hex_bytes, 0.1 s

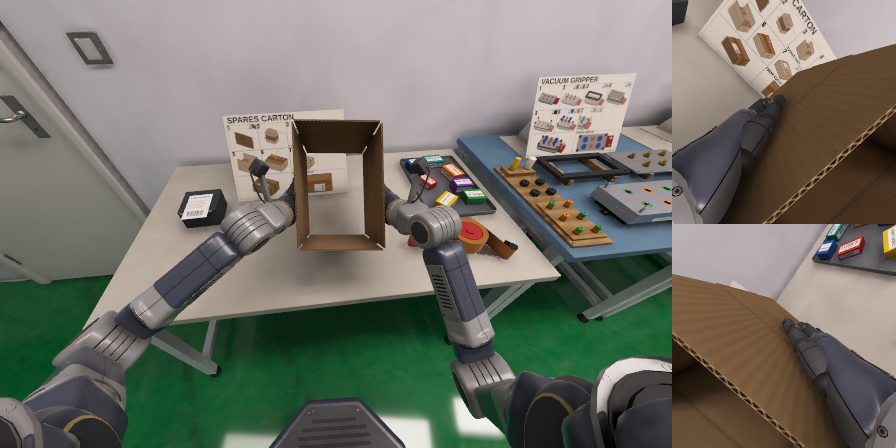R 39 390 463, -89 21 40, 45 41 79, 29, tips 56 104 75, 27 143 97, 4 153 102, -18 145 98, -40 123 85. L -31 389 461, 87 21 45, 50 -42 -76, 30, tips 56 -104 74, 27 -144 97, 5 -153 103, -18 -145 97, -40 -123 85. Base. Head -3 47. Camera 1373, 0 73 68, 100 0 0

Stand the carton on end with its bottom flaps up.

8027EB7F87F779F8C1B0A8008008008008008007FF7F081380080080080080080080A81A7F17EF79C73FB0C814802808800800800800800800800800800800800800800800800800800
